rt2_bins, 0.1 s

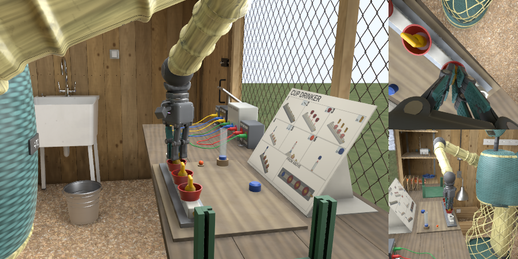R 506 285 99, 0 1 -100, -46 89 1, 7. Base. Camera 368 -652 374, 19 96 -21, 98 -19 1

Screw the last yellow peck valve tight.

0 128 128 128 128 128 93 255 128 128 128
